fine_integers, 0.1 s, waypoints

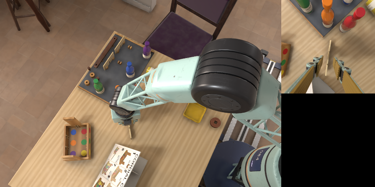R 780 163 104, 0 0 -100, -76 -65 0, 41. Base. Camera 585 357 1276, 17 -28 -94, -86 -51 0
77954,16255,10357,-28498,13193,1,4100,0,0,0

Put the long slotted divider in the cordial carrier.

77927,16258,9823,-28480,13235,-9,4100,-8,-21,0
